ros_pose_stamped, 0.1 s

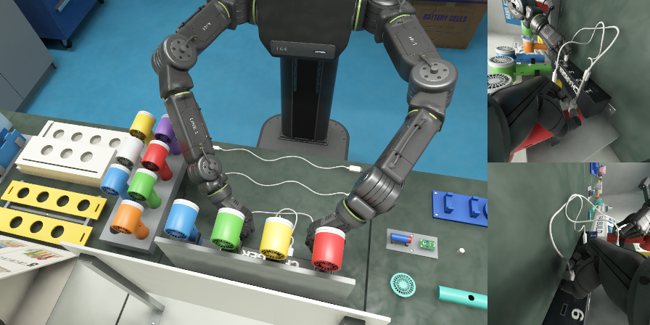R 694 -75 819, 64 -1 -77, 1 100 -1, 1, tips 14 29 91, 15 48 92, 6 36 62, -8 33 55, -18 32 49. L 731 140 913, 61 10 -79, 0 99 13, 4, tips 18 -26 91, 15 -47 92, 6 -38 53, -8 -37 47, -19 -35 43. Base. Camera 1002 109 1701, -51 -21 -83, -24 97 -10
right_pose: {position: {x: 0.6943, y: -0.0751, z: 0.8192}, orientation: {x: 0.003, y: 0.940, z: -0.004, w: 0.342}}
right_gripper: {position: 0.0007}
right_thumb: {thumb_x: 0.0143, thumb_y: 0.0290, thumb_z: 0.0908}
right_index: {index_x: 0.0152, index_y: 0.0483, index_z: 0.0919}
right_middle: {middle_x: 0.0057, middle_y: 0.0362, middle_z: 0.0624}
right_ring: {ring_x: -0.0081, ring_y: 0.0335, ring_z: 0.0554}
right_little: {little_x: -0.0182, little_y: 0.0322, little_z: 0.0495}
left_pose: {position: {x: 0.7312, y: 0.1398, z: 0.9131}, orientation: {x: 0.021, y: 0.945, z: 0.059, w: 0.321}}
left_gripper: {position: 0.0036}
left_thumb: {thumb_x: 0.0185, thumb_y: -0.0262, thumb_z: 0.0908}
left_index: {index_x: 0.0154, index_y: -0.0465, index_z: 0.0925}
left_middle: {middle_x: 0.0057, middle_y: -0.0382, middle_z: 0.0527}
left_ring: {ring_x: -0.0084, ring_y: -0.0367, ring_z: 0.0470}
left_little: {little_x: -0.0185, little_y: -0.0354, little_z: 0.0429}
base: {forward: 0.0000, left: 0.0000, turn_left: 0.000}

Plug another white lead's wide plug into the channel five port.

right_pose: {position: {x: 0.7030, y: -0.0753, z: 0.8184}, orientation: {x: 0.003, y: 0.939, z: -0.005, w: 0.343}}
right_gripper: {position: 0.0005}
right_thumb: {thumb_x: 0.0143, thumb_y: 0.0300, thumb_z: 0.0908}
right_index: {index_x: 0.0153, index_y: 0.0473, index_z: 0.0919}
right_middle: {middle_x: 0.0047, middle_y: 0.0362, middle_z: 0.0624}
right_ring: {ring_x: -0.0082, ring_y: 0.0334, ring_z: 0.0554}
right_little: {little_x: -0.0180, little_y: 0.0322, little_z: 0.0495}
left_pose: {position: {x: 0.7339, y: 0.1419, z: 0.9105}, orientation: {x: 0.020, y: 0.945, z: 0.060, w: 0.321}}
left_gripper: {position: 0.0000}
left_thumb: {thumb_x: 0.0173, thumb_y: -0.0478, thumb_z: 0.0756}
left_index: {index_x: 0.0224, index_y: -0.0195, index_z: 0.0684}
left_ring: {ring_x: -0.0084, ring_y: -0.0367, ring_z: 0.0469}
left_little: {little_x: -0.0182, little_y: -0.0353, little_z: 0.0431}
base: {forward: 0.0001, left: 0.0000, turn_left: 0.000}
